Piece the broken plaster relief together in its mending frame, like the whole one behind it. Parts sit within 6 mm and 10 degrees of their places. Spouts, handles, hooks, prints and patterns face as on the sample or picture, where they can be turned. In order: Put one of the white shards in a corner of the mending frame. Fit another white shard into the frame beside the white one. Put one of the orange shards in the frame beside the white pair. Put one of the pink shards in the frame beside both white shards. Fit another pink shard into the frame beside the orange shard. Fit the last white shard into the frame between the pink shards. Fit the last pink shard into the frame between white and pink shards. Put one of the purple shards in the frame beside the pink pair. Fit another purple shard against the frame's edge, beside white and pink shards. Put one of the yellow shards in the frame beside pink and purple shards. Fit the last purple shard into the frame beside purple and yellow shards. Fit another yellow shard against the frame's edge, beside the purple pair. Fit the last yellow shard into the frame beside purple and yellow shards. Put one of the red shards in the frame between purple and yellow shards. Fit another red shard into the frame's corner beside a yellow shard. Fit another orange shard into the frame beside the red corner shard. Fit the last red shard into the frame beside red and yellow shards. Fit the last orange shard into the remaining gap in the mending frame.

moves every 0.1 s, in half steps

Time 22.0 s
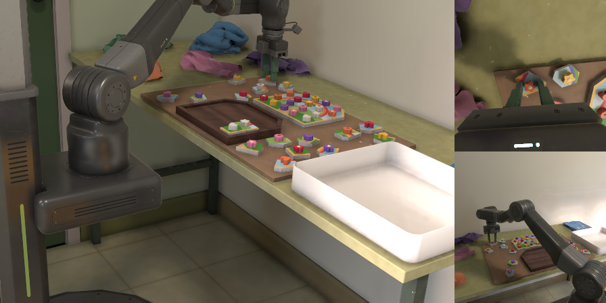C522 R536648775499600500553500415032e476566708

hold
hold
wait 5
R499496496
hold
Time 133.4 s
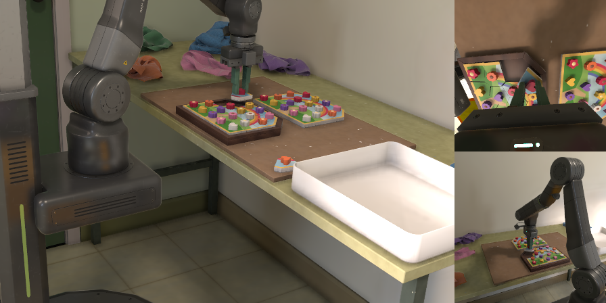C522 R511638702500600500584500554021e455519660

R500524500
R499520498
R501514497
R501510497
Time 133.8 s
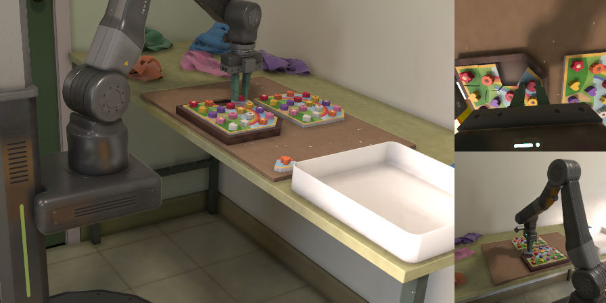C522 R511643702500600500584500554021e457521663

R499508498
R499506498500500500511
hold
hold
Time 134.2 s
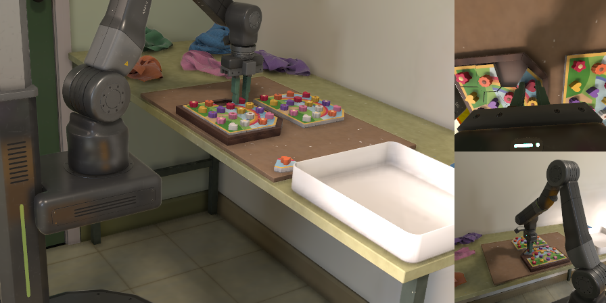C522 R512644702500600500584500554021e458521664

hold
hold
hold
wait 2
R499478496
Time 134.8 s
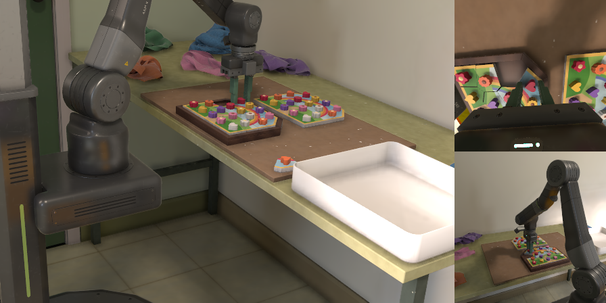C522 R512644702500600500584500554032e458521664

R500460487
R507460462500502500500
R515472436500504500500
R524484410500504500500
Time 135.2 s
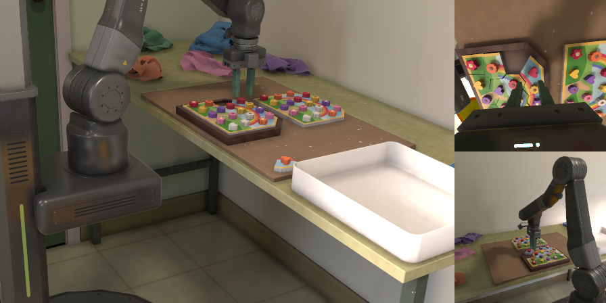C522 R513637695500600500585500553032e455518657

R529492394500504500500
R529498388500506500500
R529498388499506498500
R529500388497506499500
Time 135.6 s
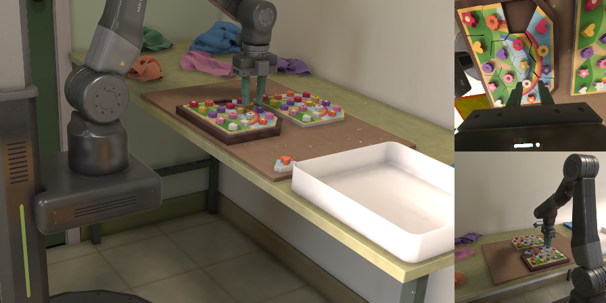C522 R520636671500600500587500550032e455516647

R529500388498506501500
R531500387500506500500
R531498387
R531498387499504498500
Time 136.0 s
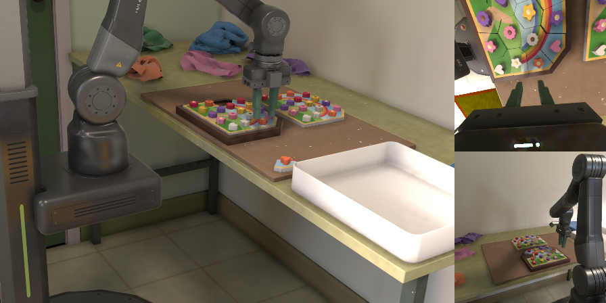C522 R527636647500600501588500547032e459515639

R531500387497506499500
R528500386498506501500
R529502388498506501500
R529508394
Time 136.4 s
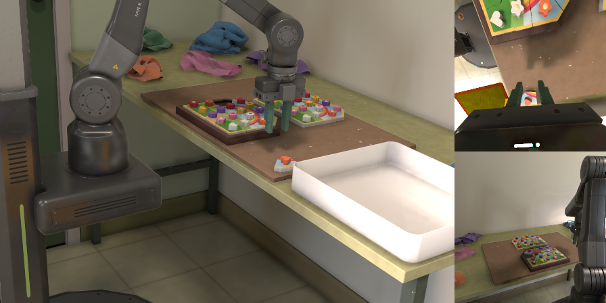C522 R533636623500600501590500543032e464517631

R526514403499504498500
R518526431499504498500
R510532461
R503522484498502501500
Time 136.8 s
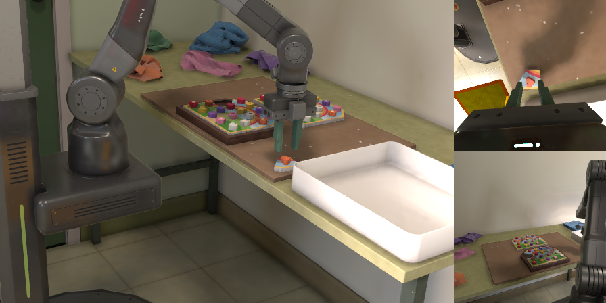C522 R537642608500600501591499541032e472520626

hold
R498500501
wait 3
R499498503
hold
hold
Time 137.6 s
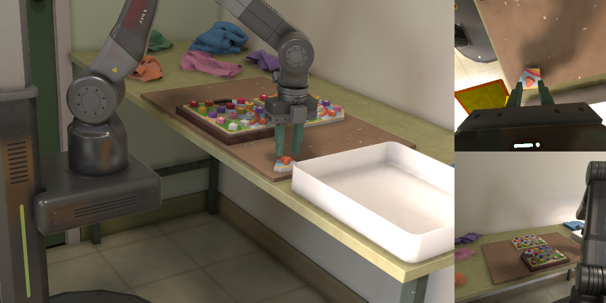C522 R538643607500600500592500540032e473520625

hold
R498510501
R498520501
R498522501
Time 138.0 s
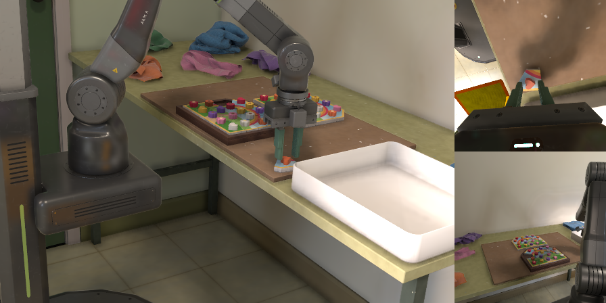C522 R538646607500600500592500540032e474521625

R499516503499500498480
R498512501
R498506501
hold
